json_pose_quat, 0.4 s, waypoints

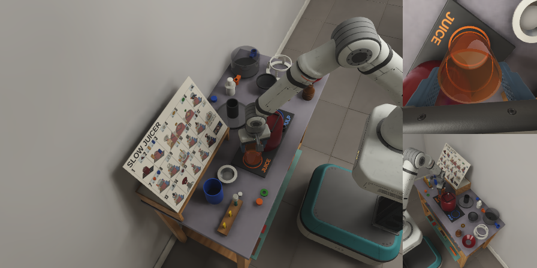R 538 212 124, 1 0 -100, 79 61 1, 73. Camera 349 774 1177, 33 -43 -84, -89 -45 -12
{"arm": {"position": [0.538, 0.212, 0.124], "rotation": [0.003, 0.439, 0.898, 0.002], "gripper": 0.073}}

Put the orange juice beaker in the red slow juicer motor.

{"arm": {"position": [0.538, 0.212, 0.110], "rotation": [-0.001, 0.439, 0.898, 0.002], "gripper": 0.068}}
